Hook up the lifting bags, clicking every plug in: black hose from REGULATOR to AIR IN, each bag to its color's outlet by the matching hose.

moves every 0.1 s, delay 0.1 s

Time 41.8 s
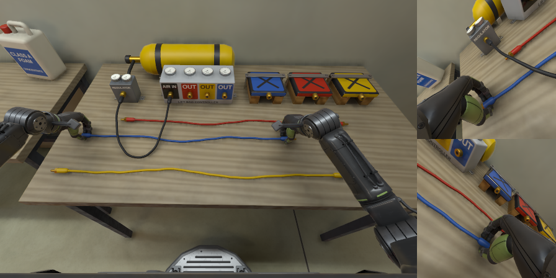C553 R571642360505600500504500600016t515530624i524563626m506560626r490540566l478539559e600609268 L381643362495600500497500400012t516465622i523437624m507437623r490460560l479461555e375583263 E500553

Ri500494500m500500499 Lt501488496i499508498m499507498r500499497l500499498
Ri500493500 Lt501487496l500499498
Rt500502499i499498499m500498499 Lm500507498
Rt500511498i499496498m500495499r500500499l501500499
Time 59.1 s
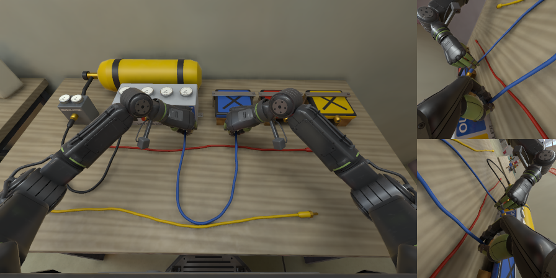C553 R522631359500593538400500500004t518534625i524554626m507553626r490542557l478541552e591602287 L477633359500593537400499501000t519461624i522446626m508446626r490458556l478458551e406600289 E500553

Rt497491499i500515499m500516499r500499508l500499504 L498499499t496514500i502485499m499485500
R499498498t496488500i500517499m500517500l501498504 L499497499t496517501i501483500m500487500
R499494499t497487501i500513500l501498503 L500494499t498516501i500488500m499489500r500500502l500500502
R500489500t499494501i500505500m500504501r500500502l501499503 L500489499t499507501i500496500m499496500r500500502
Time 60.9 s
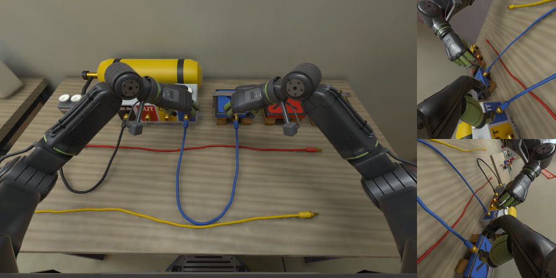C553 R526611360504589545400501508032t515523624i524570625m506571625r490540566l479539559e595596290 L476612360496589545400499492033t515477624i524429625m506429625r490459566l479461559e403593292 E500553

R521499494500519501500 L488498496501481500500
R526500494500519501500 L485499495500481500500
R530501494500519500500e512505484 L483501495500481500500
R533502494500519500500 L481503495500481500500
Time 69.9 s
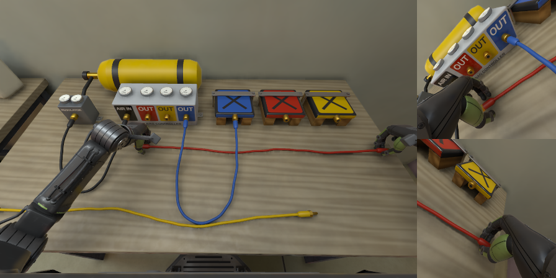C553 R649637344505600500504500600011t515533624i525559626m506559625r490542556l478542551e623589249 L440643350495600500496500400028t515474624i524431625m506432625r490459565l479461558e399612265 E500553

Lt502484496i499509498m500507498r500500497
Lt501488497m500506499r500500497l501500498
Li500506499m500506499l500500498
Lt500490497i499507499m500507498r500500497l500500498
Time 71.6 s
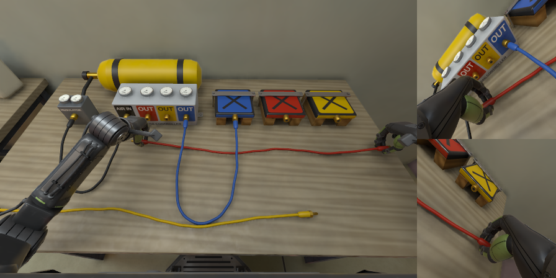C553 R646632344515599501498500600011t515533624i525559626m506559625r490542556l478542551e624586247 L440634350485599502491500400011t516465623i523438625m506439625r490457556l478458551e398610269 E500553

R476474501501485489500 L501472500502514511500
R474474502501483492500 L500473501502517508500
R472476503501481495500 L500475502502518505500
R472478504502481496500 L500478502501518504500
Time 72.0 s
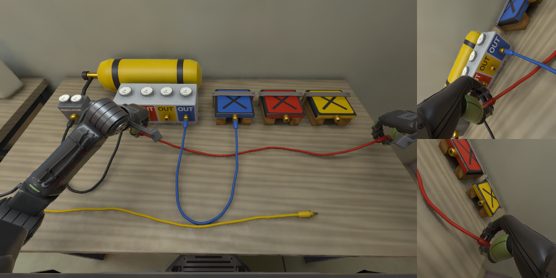C553 R637621346531595507476500597011t515533624i525559626m506559625r490542556l478542551e627581244 L440622351469595510470500404011t516465623i523438625m506439625r490457556l478458551e396604276 E500553

R472482505502481497500 L499482502501518503500
R471484505501481498500 L499485503502518503500
R469488505501481498500 L499489503502518502500
R468491505502481498500 L499492503502518501500
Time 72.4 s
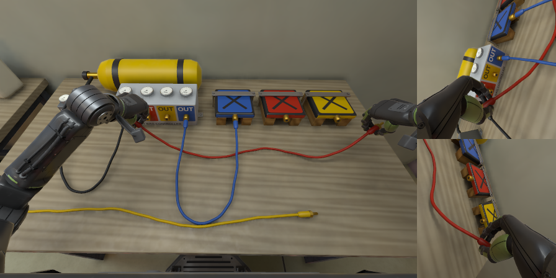C553 R626614349533593519450500586011t515533624i525559626m506559625r490542556l478542551e628578246 L440614353468592520446500416011t516465623i523438625m506439625r490457556l478458551e391598277 E500553

R466494506501481499500 L499494503501518501500
R464495506501481500500 L499495503501518501500
R463495506501481500500 L498497503501518501500
R462495506501481500500 L499497503501518501500
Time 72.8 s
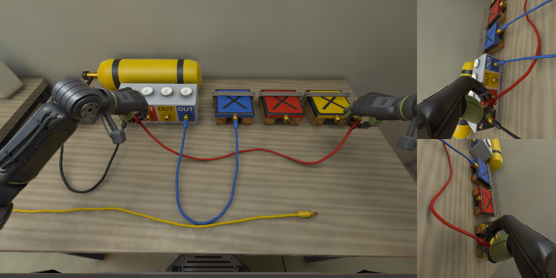C553 R611611352528591529427500569011t515533624i525559626m506559625r490542556l478542551e627580251 L440612355473591530425500434011t516465623i523438625m506439625r490457556l478458551e387594276 E500553

R462496506502481500500 L499497504501519500500
R462497506502480500500 L499497504502519500500
R463497506501480500500 L498498503502518500500
R463497506501481500500 L498499503501518501500
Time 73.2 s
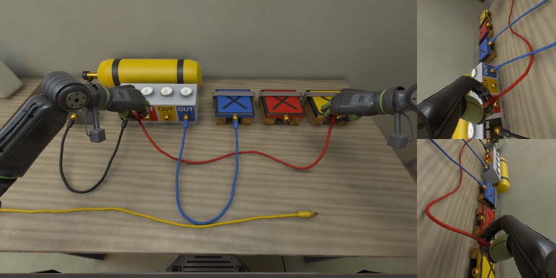C553 R595610355519590538410500544011t515533624i525559626m506559625r490542556l478542551e623584258 L441611357482590538410500457011t516465623i523438625m506439625r490457556l478458551e385591275 E500553

R465499506501481500500 L499499504501519501500
R467500506501481500500 L499500503501519500500
R468502506502481500500 L499503503502519500500
R471502505502482500500 L499503503502517500500
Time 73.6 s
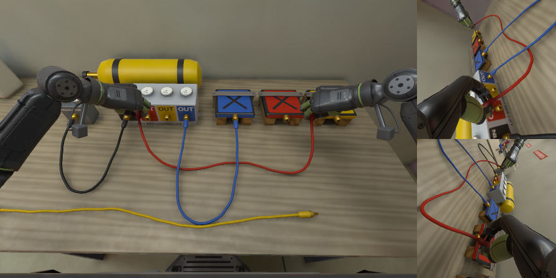C553 R579610359507590543401500517011t515533624i525558626m506559625r490542556l478542551e617589268 L441611359493590543401500483011t516465623i523438625m506439625r490457556l478458551e385589277 E500553

R482501502501489500500 L499502501501511500500
hold
hold
hold
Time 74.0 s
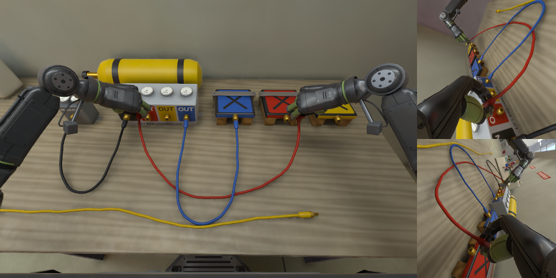C553 R571611360499589546400500500011t515533624i525559626m506559625r490542556l478542551e613590274 L441612360501589546400501500011t517465623i523438625m506439625r490457556l478458551e386589278 E500553

hold
Lt499484494m500508496
hold
hold
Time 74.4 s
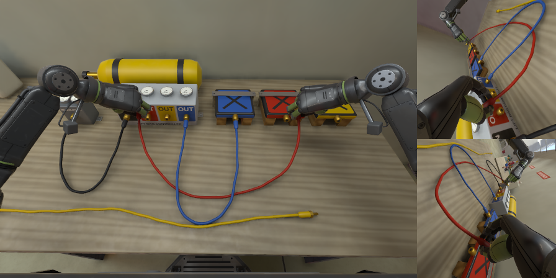C553 R571611360499589546400499500011t515533624i525559626m506559625r490542556l478542551e613590274 L441612360500589546400500500011t516465623i523438625m506439625r490457556l478458551e386589278 E500553

R500511500492500499500 L500511500492500501500
R500524501483500499500 L501524501484500501500
R500529502480500500500 L501530503481500500500
R500528502480500500500 L500529503481500500500
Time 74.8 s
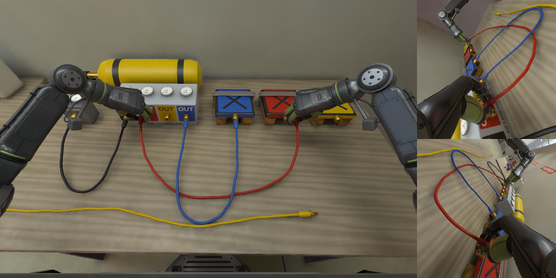C553 R571618361500595531400500500011t515533624i525559626m506559625r490542556l478542551e611591278 L441619361500595532400500500011t516465623i523438625m506439625r490457556l478458551e389590282 E500553

R501527501481500499500 L500527501481500501500
R501523501482500499500 L500523500482500501500
R500513500489500499500 L500513500489500500500
hold
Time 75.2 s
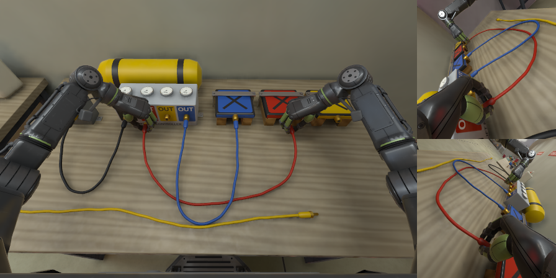C553 R571630360500600504400500500011t515533624i525559626m506559625r490542556l478542551e603590288 L441631360500600505400500500011t516465623i523438625m506439624r490457556l478458551e397590290 E500553

R500498497500500500500
hold
L500499498
R499499500t504522492i497488496r500501500
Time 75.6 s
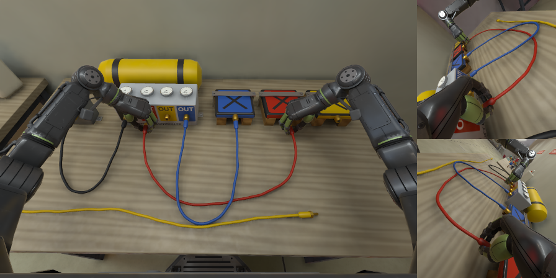C553 R571630360500600503400500500011t515533624i525559626m506559625r490542556l478542551e602590289 L441631360500600504400500500011t516465623i523438625m506439624r490457556l478458551e398590291 E500553

hold
hold
hold
R499498501 L499499502
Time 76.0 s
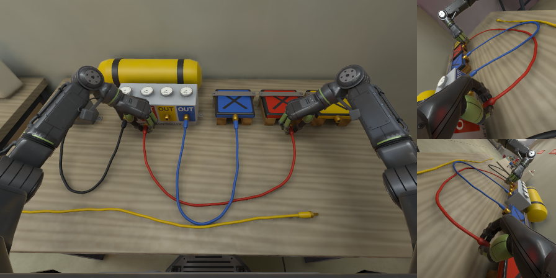C553 R571630360500600503400500500011t516532624i524559626m506559625r490543556l478542551e601590289 L441631360500600504400500500011t516465623i523438625m506439624r490457556l478458551e398590291 E500553

R498498504 L499500504
R498498505 L500499504
R499499504 L500499503
R500499502 L500498502
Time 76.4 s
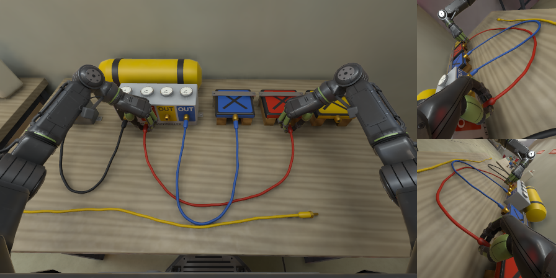C553 R571630362500600503400500500011t516532624i524559626m506559625r490543556l478542551e600589291 L441632362500600504400500500011t516465623i523438625m506439624r490457556l478458551e400590292 E500553

R500498501 L500498502
R500498500
Rt501522492m500492496
hold
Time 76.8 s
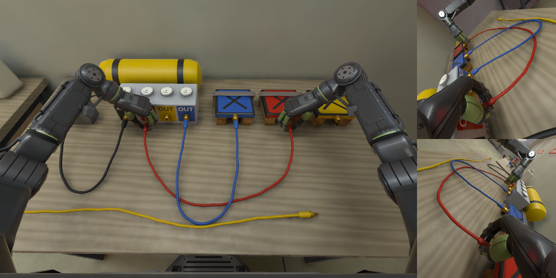C553 R571630363500600503400500500011t516532624i524559626m506558625r490543556l478542551e599589292 L441632363500600504400500500011t516465623i523438625m506439624r490457556l478458551e400590293 E500553

hold
R500499502501500500500t502528489i497485494m499489495 L499497502502500500500t501478491i499510497m499511495
R501499505t502530488i497484494 L498496504505500500500t501477490i499511496m499512494
R501498507501500500500m499488495 L498496506506500500500t501476490i499512496m499513494
R500498508502501500500i497483493 L498497507506500500500
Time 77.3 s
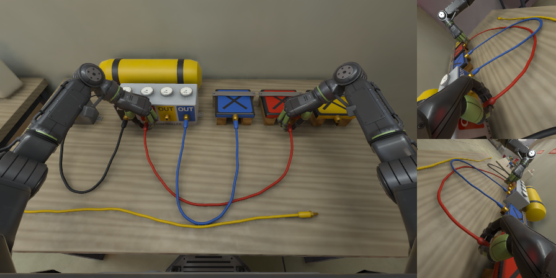C553 R571630364500600503400500499011t517533624i524559626m507559625r490543556l478542551e599588293 L441631364500600507400500500011t517464623i524438625m506439625r490457556l478458551e400590293 E500553

R500499508 L499497508
R500499506 L499498507503500500500
R500498505
hold
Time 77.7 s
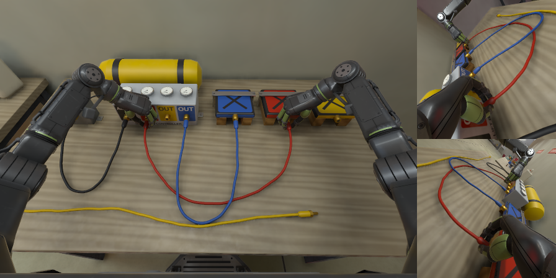C553 R571630366500600504400500500011t518534625i525560626m508559626r490543556l478542551e597588295 L441631367500599512400500501010t517464623i525438625m506438625r490457556l478458551e400590294 E500553

hold
R500499502t499515495i498491497m499493497 L500498503t500488496i498507498m499508497
R500499501t499500500i500499500m500499500 L499499501t499500500i500501500m500501500
R500499499503500500500t500498500i500502500m500502500 L499499499502499500500t500502500i500498500m500498500
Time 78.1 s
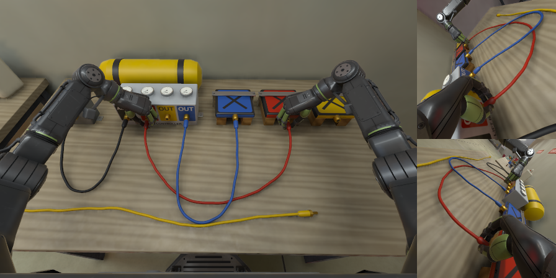C553 R571630367500600504400500500011t518534625i525560626m508559626r490543556l478542551e597588295 L441631367500599513400500501011t517464623i524438625m506438625r490457556l478458551e400590294 E500553

R500499496505500500500t500496500i500504500m500504500 L499499497504499500500t500502500i500497500m500497500
R500501490509500500500t498495499i500506499m500506499r500499502l500499501 L499501492507500500500
R500502484512500500500t497496499i499504499m499504499r500500504l501497503 L499502485509500500500
R499502479514500500500t498499500i499501499m499502500r500498506l500499504 L500502480510500499500i500501500
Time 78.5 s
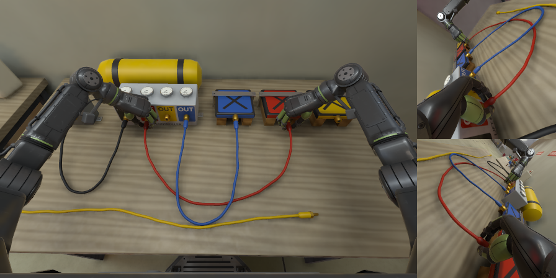C553 R571630364500599512400500500020t518529625i525564626m508563625r490543556l478542551e601590289 L440632365500598519400500500016t518466623i524434626m506435625r490457556l478458551e397592288 E500553

R499502479515500501500t498505500i499494499m499495500r500498508l501499508 L500502480511500499500t497499501i499506500m500505500r500503510l501503509
R499503481513499501500i500495500m499495500 L499503483510500500500m500501500
R499502486511499500500t499505500i500495500m499495500 L499503486508500500500i500506500r500501508e487501481
R500501492507500500500t500504500i500496500m500495500 L500501492t500497501i500506500
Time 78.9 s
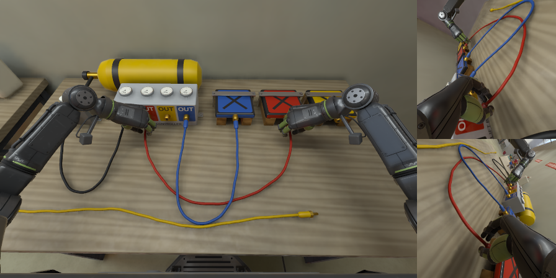C553 R571631358500595532400500500015t515531624i524562625m507562625r490540565l479539559e610596274 L440633358500594534400500500013t515466624i524439626m506437626r490460563l479461558e389595278 E500553

Rt500504500i500495500m500495500 Lt500496500i500507500
Rt500504500i500495500m500495500 L500499499500500500500t500495500i500508499
R499499500t500504500i500495500m500495500 Lt500494500i500508499
Rt500505500i500494500m500495500 L499499500i499504499
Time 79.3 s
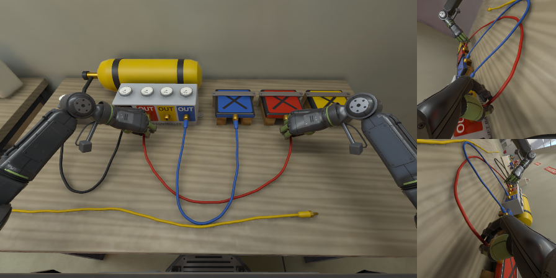C553 R571632356500593538400500500006t515535624i524557626m506557625r490540566l479539560e612596270 L441633356500593537400500500009t515464625i525444627m506436625r490460566l479461560e387595275 E500553

R500499501t500506499i499493499m500494499 L499499501t500492498i498508498m500504499
R500499506t500502499i499492499m500493499 L500499506t501479492i496515495m500511497r500500498l500500498
R500499511t500506498i498495498m500497498 L500499511t503469485i494521492m499515494r500500497
R501499515t501518494i497491496m499492495r500500499l500500499 L501498515t503465482i493522490m499514493r500500497l501500497
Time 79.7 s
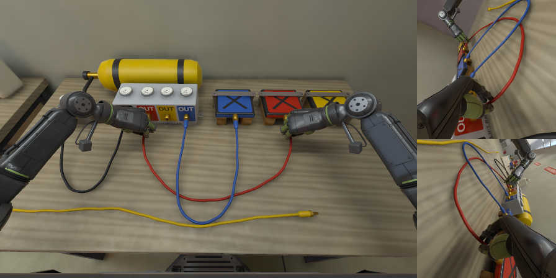C553 R571632357500593537400500500005t516534626i525554627m507554627r490540566l479539560e611596271 L440633357500593537400500500004t516461625i526444627m506440624r490460565l479461559e388595276 E500553

R501498518t501530488i495485493m498487492r500500497l500500497 L500497519m499513494r500500497
R501498519t501536483i495481492m497482490 L499497521i496523490r500500497l501499497
R501498521r500500497l501500497 L499497522t502467483r500500497
Rr500500497l501501498 Lr500500497l500500498
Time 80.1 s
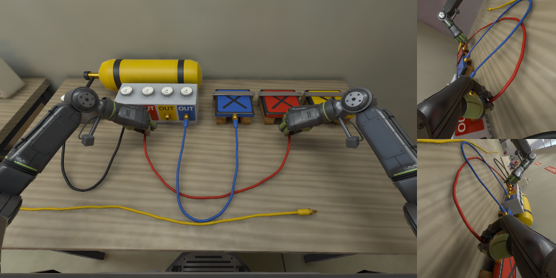C553 R570631361500593536400500499003t519537625i522554626m508555626r490540564l479539557e609597278 L441633362500594535400500501002t518459625i526443627m507441624r490460561l479461556e391595282 E500553

Rl501501498 Lr500499497l500500498
Rr500500497l500500498 Ll500500498
Rl500500498 Lr500499498l500499498
Rr499500497l500500498
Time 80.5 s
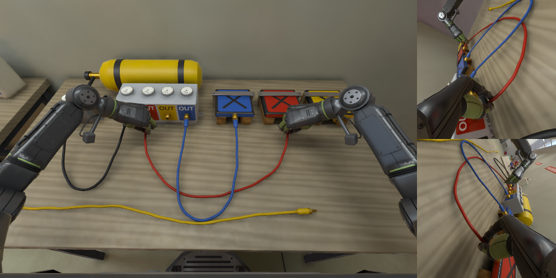C553 R571632363500593536400501499002t520537624i519554626m509554626r491540560l479540555e608596280 L441633363500594535400500501002t518459625i526443627m507442624r490459558l479460553e392595284 E500553

R501499510i501481491l500500498 L500499511r499499499l500499499
R500499505r500501498l500501498 L500499505l500499499
R500500499 L499500499r500499499
R500500495r500501499l500501499 L499500495t501468483r500499499
